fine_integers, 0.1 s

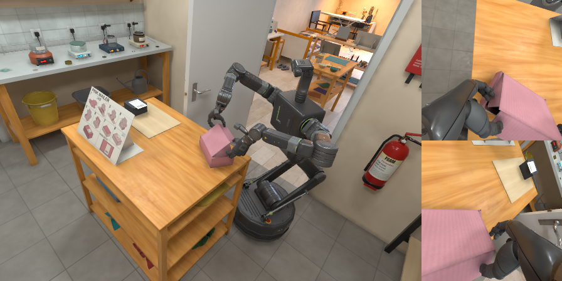R 490 -97 998, -44 11 -89, 63 -67 -39, 64, tips 15 8 124, 24 86 125, 7 86 126, -10 40 66, -22 39 60. L 487 99 988, -4 -83 -55, -52 -45 72, 55, tips 15 -12 124, 24 -83 125, 6 -80 125, -10 -41 61, -21 -40 55. Base. Camera 1031 1009 1807, -33 -73 -60, -94 33 11
48974,-9655,99753,-25892,-11001,5349,6360,1455,760,12424,2355,8594,12529,666,8646,12559,-955,4012,6588,-2161,3913,5973,48670,9931,98829,20828,-6107,2677,5486,1483,-1173,12428,2360,-8278,12536,612,-8040,12498,-1010,-4066,6104,-2145,-4027,5545,0,0,0

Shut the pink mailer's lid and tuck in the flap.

49363,-9465,100273,-26962,-12731,4710,6254,1482,906,12421,2360,8613,12529,669,8648,12560,-958,4025,6591,-2148,3911,5978,48679,10237,99113,20823,-6110,2695,6599,1483,-473,12428,2359,-8533,12540,610,-8616,12495,-968,-4016,6299,-2129,-3971,5714,-3,2,-1
